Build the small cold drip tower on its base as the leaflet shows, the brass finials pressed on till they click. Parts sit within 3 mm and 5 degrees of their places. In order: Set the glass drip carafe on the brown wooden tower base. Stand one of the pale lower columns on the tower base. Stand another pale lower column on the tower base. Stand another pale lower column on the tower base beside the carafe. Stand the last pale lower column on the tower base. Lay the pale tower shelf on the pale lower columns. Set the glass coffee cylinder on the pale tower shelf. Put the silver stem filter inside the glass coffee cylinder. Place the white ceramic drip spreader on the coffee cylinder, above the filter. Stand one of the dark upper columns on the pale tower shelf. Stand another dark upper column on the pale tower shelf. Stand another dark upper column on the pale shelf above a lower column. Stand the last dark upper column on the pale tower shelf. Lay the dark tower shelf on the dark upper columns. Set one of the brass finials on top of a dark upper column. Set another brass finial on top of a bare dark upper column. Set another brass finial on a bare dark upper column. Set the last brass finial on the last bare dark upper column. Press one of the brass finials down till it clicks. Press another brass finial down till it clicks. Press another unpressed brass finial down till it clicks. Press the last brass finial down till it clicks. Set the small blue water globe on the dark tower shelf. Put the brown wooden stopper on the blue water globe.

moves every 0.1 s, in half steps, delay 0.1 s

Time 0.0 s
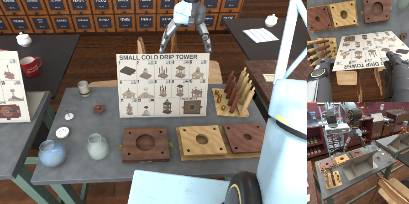C545 R533605433500600500401500514152t500408676i530590678m500590678r470590678e558476336

hold
Ri500503499r500503499
Ri500513494r500513494
Ri500520490r500520490
Ri500528483r500528483
Ri500522485r500522485
Ri500512491r500512491
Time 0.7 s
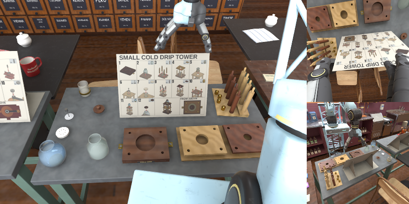C545 R533605433500600500401500514152t500407676i530615665m500590678r470615665e558476336

Ri500506495r500506495
Ri500503497r500503497
hold
R493492495t500504500m500497500
R481480485t500507500m500493500
R459486469500502500500t500510500m500490500
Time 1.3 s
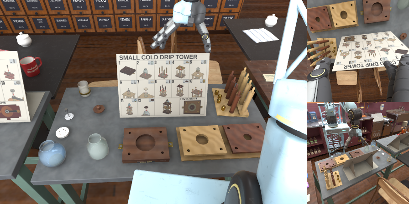C545 R532604432500600500401500514152t500410676i530621660m500588678r470621660e558476336

R436506453t500510499m500490499
R422528444500502500500t500510499m500490499
R417538440500504500500t500508500m500490500
R419542440500504500500t500507500m500490500
R419542440500504500500t500506500m500489500
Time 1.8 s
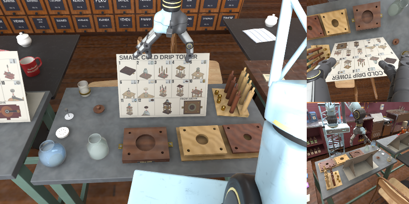C545 R513609419500600501401500517125t500424676i530621660m500572678r470621660e551472331

R417542440t500507500m500489500
R417542438498504500500t500507500m500489500
R417542440498504500500t500508500m500489500
R417542440500504500500t500508500m500488500
R417542438500504502500t500509499m500488500
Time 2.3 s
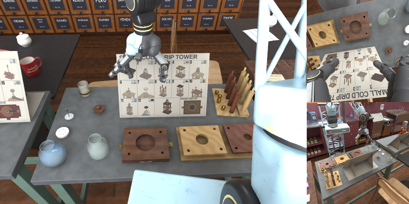C545 R489622401501600500402501521095t500434676i530621660m500553678r470621660e537473332

R417540440500504502500t500509499m500489500
R419542440500504500500t500509500m500495500
R417542440500504500500t500509500m500496500
R417542440500504502500t500509500
R419540440500504502500t500510500
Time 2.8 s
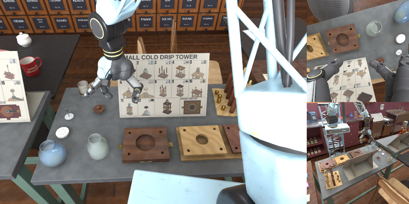C545 R468632387501600500403500524075t500445676i530621660m500543678r470621660e525475334

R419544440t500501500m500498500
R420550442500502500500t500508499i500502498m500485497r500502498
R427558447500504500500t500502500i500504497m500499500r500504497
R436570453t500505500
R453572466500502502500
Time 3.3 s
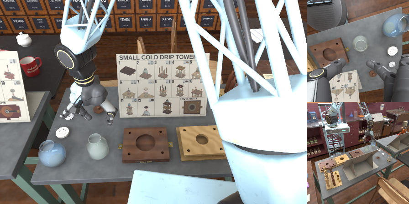C545 R447646371501600500404501528060t500453675i530622659m500536677r470622659e507482336

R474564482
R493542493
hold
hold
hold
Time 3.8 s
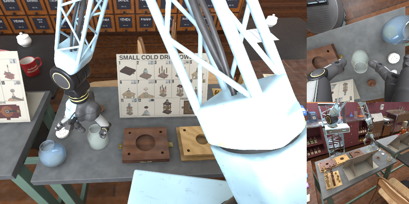C545 R442658368500600500404500529062t500456676i530625657m500541678r470625657e496490340

R500500500
R500496502
R500476508
R499460518500498500500
R499470539
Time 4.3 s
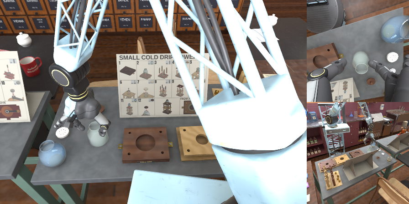C545 R442655369500600500404500528062t500456676i530625657m500541678r470625657e497489339

R498494551498498500500
R495524540498498500500
R499538518500498500500
R501526504
R500508500
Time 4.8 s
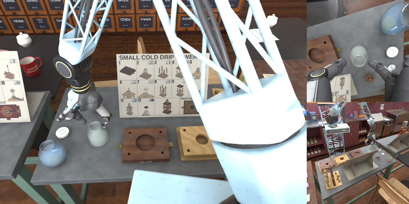C545 R442657378500600499404500526062t500456676i530625657m500541678r470625657e499492344

hold
hold
R498514511
R496530519
R497540517
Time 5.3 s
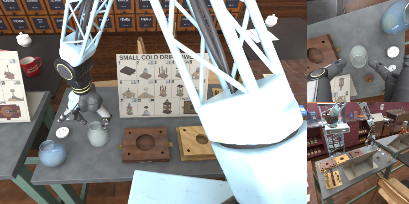C545 R441661380500600500403500526062t500456676i530625657m500541678r470625657e497495347

R499540504
R500524500
hold
hold
hold
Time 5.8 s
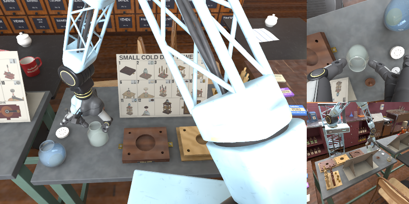C545 R441666380500600500404500526062t500456676i530625657m500541678r470625657e495499349

Rt500502500m500498500
Rt500505500m500495500
hold
Rt500505500m500495500
Rt500505500m500495500
Rt500505500m500495500
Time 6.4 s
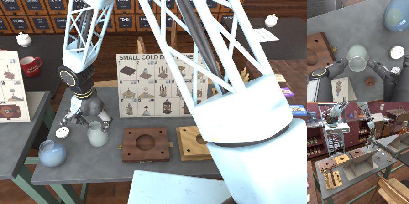C545 R441666380500600500404500526052t500460676i530625657m500536678r470625657e495499349

Rt500505500m500495500
Rt500505500m500495500
Rt500503499i500499501m500494498r500499501
Rt500510497i500494505m500483495r500494505
Rt500518495i500493506m500473491r500493506
Rt500519494i500492506m500471490r500492506
Rt500520494i500492506m500471489r500492506
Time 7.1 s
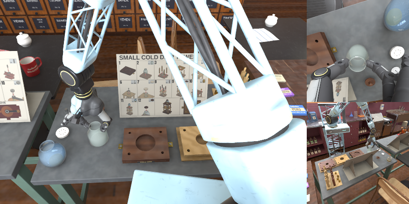C545 R441666380500600500404500526043t500465676i530620661m500531678r470620661e495499349

Ri500492506r500492506
R502494500i500492505m500471490r500492505
R504476499i500492505r500492505
R510456498i500492505r500492505
R532446496i500492505r500492505
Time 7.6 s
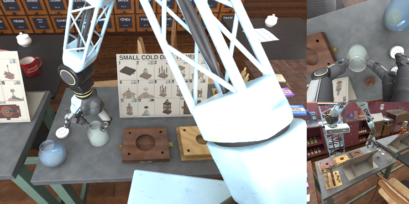C545 R441665380500600500403500526042t500465675i530608669m500531678r470608669e496498348

R560444493i500492505r500492505
R580456491
R592472489500502500500
R597486488
R600492489498502500500
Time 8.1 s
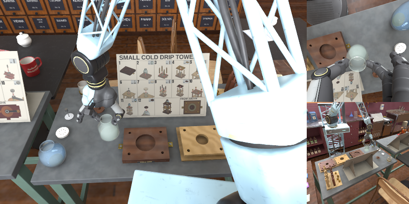C545 R458653378499600501404499527042t500465675i530599675m500530678r470599675e509486342

R600496489
R598498490
R592506489500502500500
R583516488
R556528493
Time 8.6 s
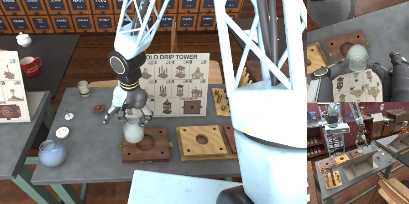C545 R484652375498600500404498528042t500465675i530598675m500531678r470598675e524480340

R528534497
R508522500
R502508500
hold
hold
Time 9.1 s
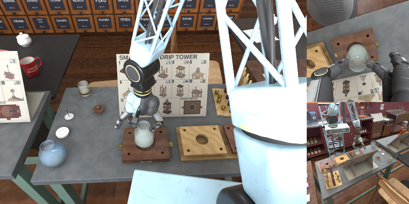C545 R492658374498600500404498528042t500465675i530598675m500531678r470598675e525482343

hold
R501500496
R505502493
R504504491502500498500
R504504491
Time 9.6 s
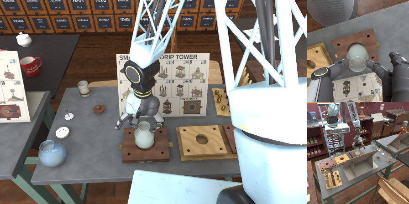C545 R492659374499600500404499528042t500465675i530598675m500531678r470598675e524482343

R503504493
R504506497
R502508500
R500510498
R500508500
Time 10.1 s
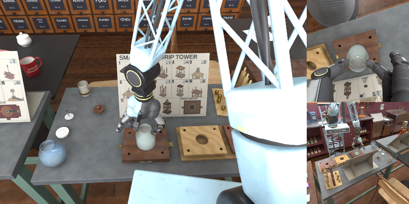C545 R493661372500600501404499528042t500465675i530598675m500531678r470598675e522483343

R500508500
R500510500
R500510500
hold
hold
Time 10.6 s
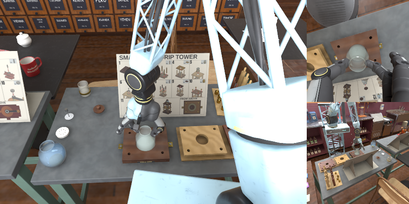C545 R493663372500600501404500528042t500465675i530598675m500530678r470598675e520484345

Rt500515496m500478493
Rt500505499m500492498
Rt500499500m500500501
R500502500m500501500
Rt500499500
hold
Rt500497500m500502500
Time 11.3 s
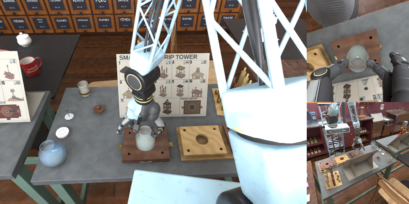C545 R493664372500600501404499528046t500463675i530598675m500533678r470598675e520485345

Rt500493500i500509495m500508500r500509495
Rt500490500i500515491m500511500r500515491
Rt500494500i500519487m500507500r500519487
Rt500498500i500517488r500517488
Ri500512490r500512490
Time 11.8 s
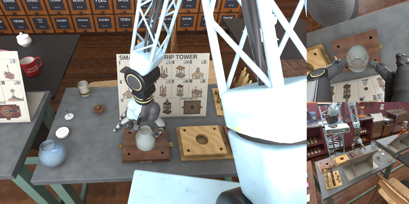C545 R493664372500600501404499528063t500455675i530614666m500542678r470614666e519485345

R500496500i500507494r500507494
R500480500i500504497r500504497
R500462500
R502454498i500501499r500501499
R502458500498500498500
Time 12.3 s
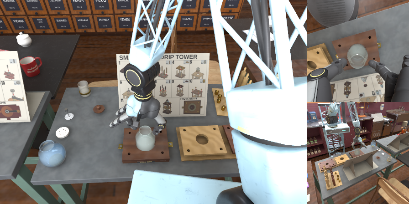C545 R493658372500600501404499528063t500456675i530625657m500542678r470625657e522482342

R500476500
R500492500498500500500
R500500500
hold
R502498502t500501500m500498500
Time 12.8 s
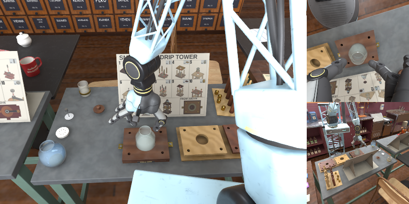C545 R493654372500600500404500528063t500456675i530624657m500542678r470624657e526479339

R511482504500498500500t500505500m500495500
R528464509500494500500t500508500m500492500
R557462520500490500500t500511500m500489500
R581470529500488500500t500512500m500489500
R592480535500484500500t500506499i500498502m500490498r500498502
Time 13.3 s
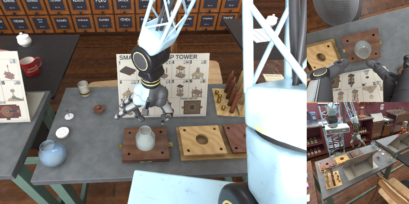C545 R501647375500600500403500523046t500464676i530624657m500533678r470624657e534475335

R598484534498482500500t500500501i500501500m500499500r500501500
R600488536498482500500t500501500m500499500
R601488538500482500500t500503499i500499500m500495499r500499500
R599488536500480500500t500515496i500496503m500478493r500496503
R598488534500480500500t500502501i500501499m500500501r500501499
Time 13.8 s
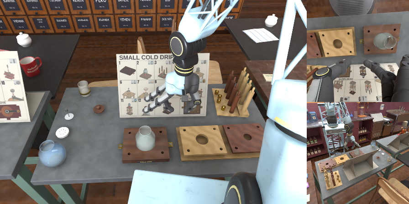C545 R528643385500600500400500506032t500469675i530622659m500524677r470622659e555474334

R599488536500480498500t500504500i500503497m500496500r500503497
R599488536500478498500t500495502i500506494m500512504r500506494
R599488536500478500500t500497501
R600488536502478500500i500503497r500503497
R599488536502478500500
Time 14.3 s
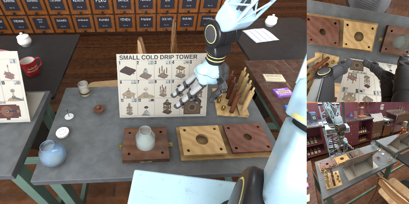C545 R558640396499600500401499483031t500472676i530619662m500526678r470619662e577476330

R597488537500478500500i500503497r500503497
R599488536500480498500i500506494r500506494
R600488536500480498500i500507494r500507494
R599486536500480500500
R599488536500482500500i500503497r500503497e563524490
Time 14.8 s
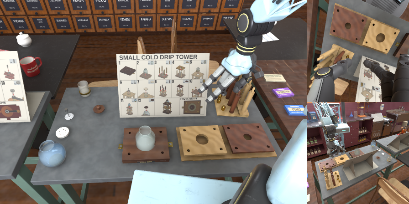C545 R584636405499600499407499464033t500471676i530622660m500527678r470622660e593482328

R599488536502482500500i500503497r500503497
R597490537502484500500i500503497r500503497
R594496535502486498500i500503497r500503497
R588508532500488498500i500505496r500505496
R559524521500490500500r500503497
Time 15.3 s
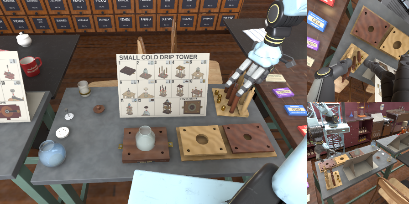C545 R608634414500600500413500451033t500471676i530620661m500527678r470620661e606488326

R529536511502494500500r500505496
R509526502502498498500r500505496
R502510502r500504496
R500500500r500501499
Rr500501499
